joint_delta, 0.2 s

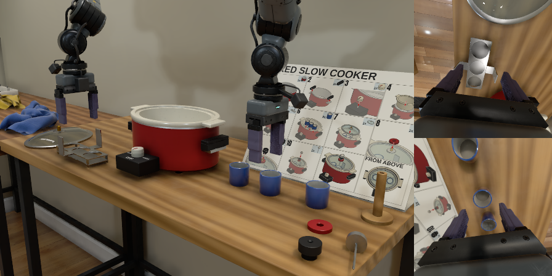R joints 77 70 -122 99 -47 -10 23, 353 -445 91, 0 0 -100, -100 -5 0, 71. L joints 75 14 -129 126 -62 -37 110, 184 97 114, 0 0 -100, 100 2 0, 86. Torso joints 696. Base. Camera -361 -991 369, 67 69 -26, 72 -70 0

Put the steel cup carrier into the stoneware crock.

R481502507474515508477500 L471513498501494470493500 T501 B500500500
